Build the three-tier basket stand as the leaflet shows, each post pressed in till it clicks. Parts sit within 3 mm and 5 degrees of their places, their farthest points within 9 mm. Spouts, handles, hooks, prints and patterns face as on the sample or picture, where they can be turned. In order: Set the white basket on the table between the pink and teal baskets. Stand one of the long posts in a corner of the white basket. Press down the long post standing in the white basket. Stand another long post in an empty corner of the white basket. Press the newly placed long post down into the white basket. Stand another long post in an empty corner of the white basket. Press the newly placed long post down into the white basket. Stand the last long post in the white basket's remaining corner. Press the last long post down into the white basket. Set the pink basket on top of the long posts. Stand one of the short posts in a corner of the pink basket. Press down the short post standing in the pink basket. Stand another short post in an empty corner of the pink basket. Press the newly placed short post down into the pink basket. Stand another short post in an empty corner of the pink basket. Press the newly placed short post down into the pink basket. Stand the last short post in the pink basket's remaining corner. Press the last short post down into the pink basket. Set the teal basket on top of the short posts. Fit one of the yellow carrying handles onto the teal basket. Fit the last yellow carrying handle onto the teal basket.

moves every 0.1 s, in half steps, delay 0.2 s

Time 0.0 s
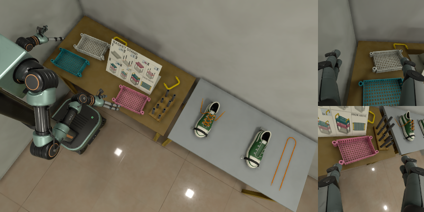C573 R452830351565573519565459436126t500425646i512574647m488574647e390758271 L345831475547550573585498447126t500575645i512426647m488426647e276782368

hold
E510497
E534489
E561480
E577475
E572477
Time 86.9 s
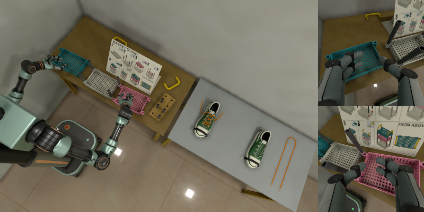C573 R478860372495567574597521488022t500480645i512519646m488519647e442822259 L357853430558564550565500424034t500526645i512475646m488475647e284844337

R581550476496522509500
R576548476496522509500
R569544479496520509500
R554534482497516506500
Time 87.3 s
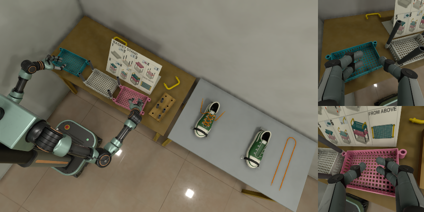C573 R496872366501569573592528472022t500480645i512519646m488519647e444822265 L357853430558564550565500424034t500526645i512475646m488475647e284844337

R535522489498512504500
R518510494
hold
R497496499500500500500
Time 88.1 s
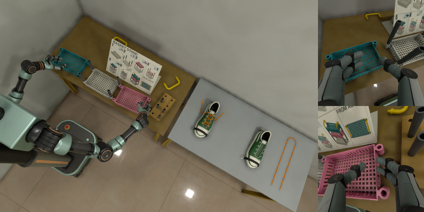C573 R507880363505570571587532462022t500480645i512519646m488519647e445822270 L357853430558564550565500424034t500526645i512475646m488475647e284844337

R497542499
R497542499
R498538501
R497532499
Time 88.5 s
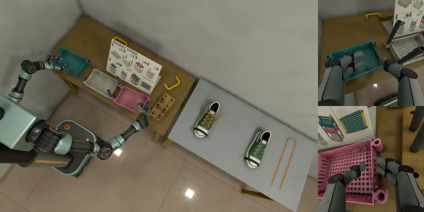C573 R507888363505570571587532462022t500480645i512519646m488519647e444824275 L357853430558564550565500424034t500526645i512475646m488475647e284844337

R499516498
hold
hold
R497498499t500504500i500496500m500496500
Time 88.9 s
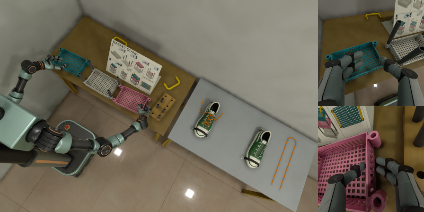C573 R507893363505570571587532462022t500480645i512519646m488519647e443825278 L357853430558564550565500424034t500526645i512475646m488475647e284844337

Rt500505500m500495500
Rt500505500i500495500m500495500
Rt500505500i500495500m500495500
Rt500505500i500495500m500495500
Rt500505500i500495500m500495500
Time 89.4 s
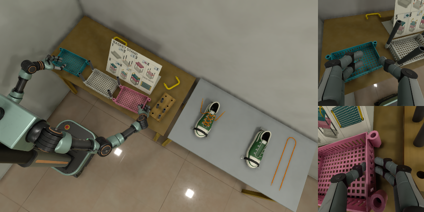C573 R507893363506570571587532462011t500486645i512514646m488514647e443825278 L357853430558564550565500424034t500526645i512475646m488475647e284844337

Rt500505500i500495500m500494500
Rt500501500i500495500m500499499
Ri500495500m500500499
Rt500506498i500497499m500494498
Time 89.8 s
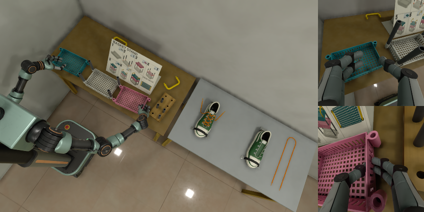C573 R507893363506570571587532462003t500490646i512508647m488511648e443825278 L357853430558564550565500424034t500526645i512475646m488475647e284844337

Rt500518491i500489494m500484494
Rt500527484i500482489m500476489
Rt500529481i500480488m500474486
Ri500481489m500475487
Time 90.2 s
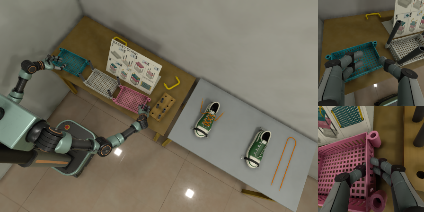C573 R507893363506570571587532462000t500492645i512504645m488509647e443825278 L357853430558564550565500424034t500526645i512475646m488475647e284844337

hold
hold
hold
hold
R497494499
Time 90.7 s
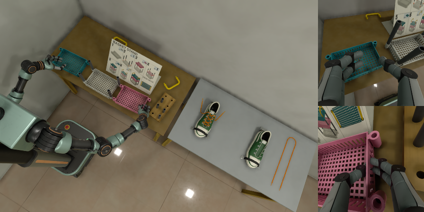C573 R507893363506570571587532462000t500492645i512504645m488509646e443825278 L357853430558564550565500424034t500526645i512475646m488475647e284844337

hold
R499496498
hold
hold
R502476496
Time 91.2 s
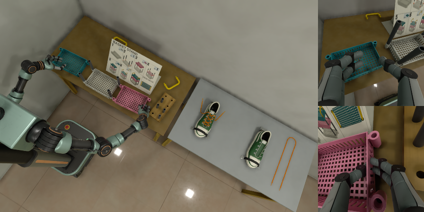C573 R507893363506570571587532462000t500492645i512505645m488509646e443825278 L357853430558564550565500424034t500526645i512475646m488475647e284844337

R506454494
R508444493
R509440492
R508438493499498503500
